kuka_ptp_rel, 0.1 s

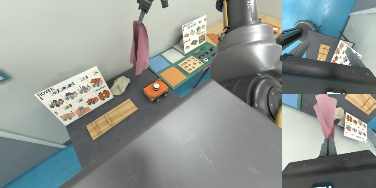R joints 121 45 -115 69 -73 27 78, 645 -421 1327, 28 24 -93, -64 77 0, 2. L joints 135 52 -132 116 -74 21 -118, 450 400 1256, 0 0 -100, 100 9 0, 110. Torso joints 937. Base. Head -36 58. Camera 107 -41 1619, 43 -31 -84, -58 -81 0

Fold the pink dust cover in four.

R: GRIP(0.0)
